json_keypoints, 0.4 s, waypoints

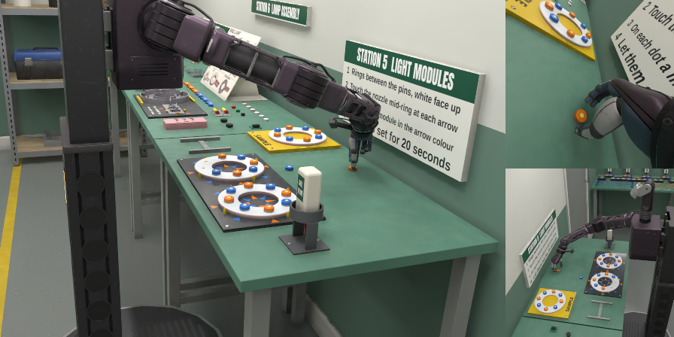R 608 -56 807, 0 0 -100, 50 86 1, 42, tips 12 12 104, 20 66 105, 6 67 105, -8 33 56, -18 33 50. Base. Camera -170 -1339 1303, 33 88 -34, 94 -34 4
{"arm": {"points": [607.7, -56.9, 927.0, 592.6, -83.3, 806.9, 623.8, -29.6, 807.2], "thumb": [12.2, 11.8, 104.5], "index": [20.2, 66.3, 105.2], "middle": [5.7, 66.7, 105.4], "ring": [-8.2, 33.3, 55.5], "little": [-17.8, 33.3, 49.9]}, "base": [0.0, 0.0, 0.000]}

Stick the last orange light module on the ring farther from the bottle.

{"arm": {"points": [607.1, -57.1, 918.5, 597.3, -74.3, 798.4, 617.8, -39.0, 798.6], "thumb": [12.2, 23.8, 104.5], "index": [20.2, 54.3, 105.2], "middle": [5.7, 54.7, 105.4], "ring": [-8.3, 33.6, 53.9], "little": [-17.4, 33.4, 49.2]}, "base": [-0.4, 0.2, 0.000]}
